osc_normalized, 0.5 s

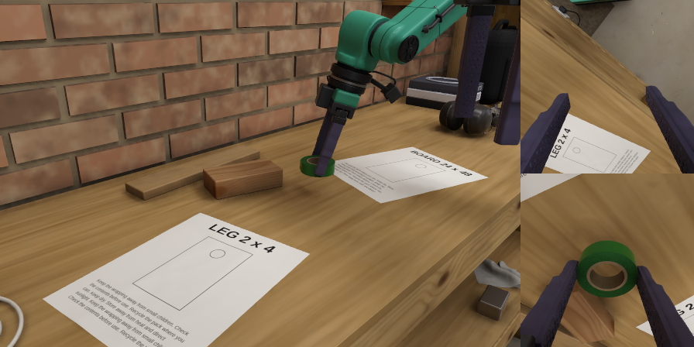R 540 -326 67, 27 0 -96, 0 100 0, 60. L 423 -2 237, 0 0 -100, 0 100 0, 80. Camera 621 396 341, 3 -92 -38, -100 -3 0

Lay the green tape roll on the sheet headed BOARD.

[-0.159, -0.107, 0.004, 0.000, 0.000, 0.000, -0.25, 0.000, 0.000, 0.000, 0.000, 0.000, 0.000, -1.00]
